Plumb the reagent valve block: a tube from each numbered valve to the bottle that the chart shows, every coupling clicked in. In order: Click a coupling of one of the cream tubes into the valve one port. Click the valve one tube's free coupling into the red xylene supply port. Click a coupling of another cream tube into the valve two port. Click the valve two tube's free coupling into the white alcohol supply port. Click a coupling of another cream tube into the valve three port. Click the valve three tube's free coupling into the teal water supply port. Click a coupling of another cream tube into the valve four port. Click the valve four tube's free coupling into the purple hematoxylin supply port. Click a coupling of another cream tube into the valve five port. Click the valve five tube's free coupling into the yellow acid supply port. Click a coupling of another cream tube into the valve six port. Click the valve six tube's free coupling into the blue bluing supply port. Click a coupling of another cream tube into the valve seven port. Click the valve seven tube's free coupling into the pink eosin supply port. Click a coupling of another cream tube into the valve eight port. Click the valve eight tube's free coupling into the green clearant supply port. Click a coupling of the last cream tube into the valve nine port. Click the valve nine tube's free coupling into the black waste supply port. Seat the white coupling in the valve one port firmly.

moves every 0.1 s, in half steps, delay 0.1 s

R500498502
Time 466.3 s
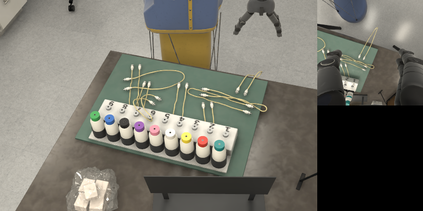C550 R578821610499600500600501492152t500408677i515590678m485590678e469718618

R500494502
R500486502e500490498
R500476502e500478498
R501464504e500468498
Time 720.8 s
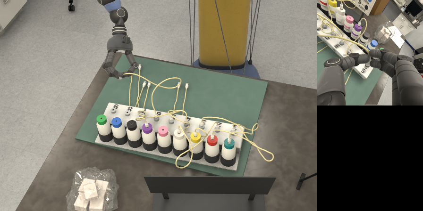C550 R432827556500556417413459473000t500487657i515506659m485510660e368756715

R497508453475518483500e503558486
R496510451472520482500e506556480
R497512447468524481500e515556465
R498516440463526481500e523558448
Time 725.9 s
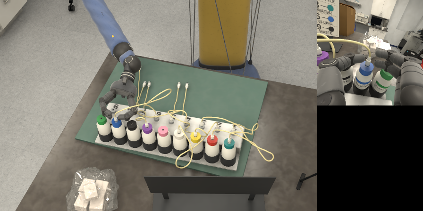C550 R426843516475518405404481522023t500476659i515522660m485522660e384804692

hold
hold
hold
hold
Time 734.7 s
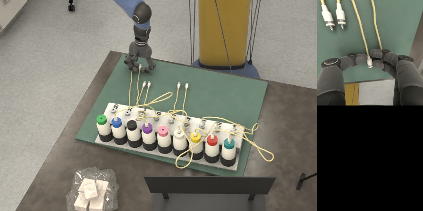C550 R442883623483599500407484533008t500482658i515509660m485517660e385743681

R502496504t500510496i500495497m500492497
R501496502
Rt500507496i500496498m500493497
Rt500507496i500496498
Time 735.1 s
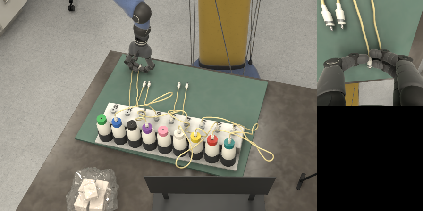C550 R441883623483599500407484533002t500486657i515506658m485514659e385743681

Rt500507497m500494498
Rt500504498i500498500m500496499
R503492501t500503499i500499501m500497500
R502486499i500499500
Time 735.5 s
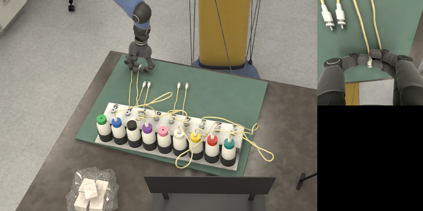C550 R441883623483599500407484533002t500486658i515507659m485515659e385742682

R501476497t500504498i500498499m500496499
R499470494
R499462492
R498456490e501478506
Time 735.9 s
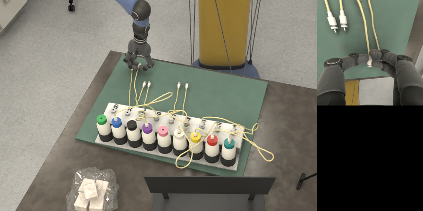C550 R441878622483599500407484533002t500486658i515507659m485514660e385741683

R499466494
hold
hold
hold
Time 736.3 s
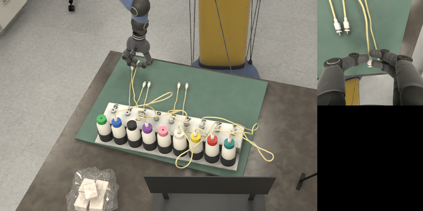C550 R440873620483599500407484533002t500486658i515507659m485514660e385737684

hold
R503476501t500505498i500497499m500495499
R503454501t500506497i500496498m500494498
R504436500498504501500
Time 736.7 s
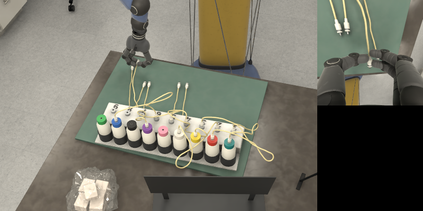C550 R440869620483599500407484533002t500486659i515507660m485514660e384735685

R506428498494512501500t500507496m500494497
R504434494487530501500i500495498m500493497e491478524
R503446492481546502500i500496498e490486522
R505458491478552499500t500508496e488494523
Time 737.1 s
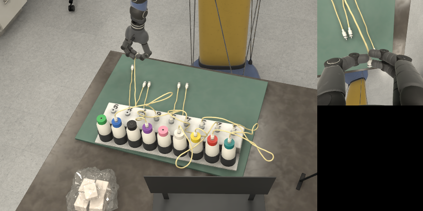C550 R441856619482598495414487549001t500486659i515505659m485514660e383731689

R506468493474554496500t500509495i500496497m500492497e487500525
R506474493473554494500t500511494i500495497m500491496e485504526
R505476491473554494500t500511494i500495498m500491496
R506480489474552491500t500509495i500493497m500493497
